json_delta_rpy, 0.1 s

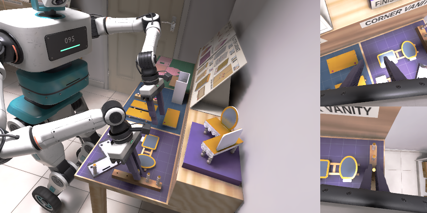R 589 -191 851, 38 3 -92, 8 -100 0, 11. L 546 64 914, 35 0 -94, -2 -100 -1, 67. Base. Camera 734 -554 1441, -24 77 -59, 91 40 15

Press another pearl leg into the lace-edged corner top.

{"right": {"position": {"x": -5.3, "y": 0.0, "z": 15.8}, "rotation": {"roll": 0.0, "pitch": 0.0, "yaw": 0.5}, "grip": 0.00}}
